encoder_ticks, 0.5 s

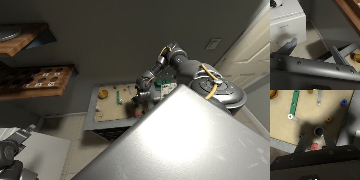R joints 73 47 -123 125 -46 -58 -20, 396 -304 136, 41 -4 -91, -11 -99 0, 51. L joints 12 1 11 135 -27 -102 29, 513 323 338, 69 21 -70, 29 -96 0, 110. Torso joints 945. Base. Head -41 54. Camera 106 -48 811, 45 -38 -81, -65 -76 0
2878,2585,649,3474,1521,1389,1818,51,2182,2058,2172,3587,1743,882,2383,110,945,0,0,2048,1587,2660

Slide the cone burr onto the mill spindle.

2790,2340,671,3289,1377,1407,2125,54,2182,2058,2172,3588,1743,882,2383,110,945,0,0,2048,1587,2660
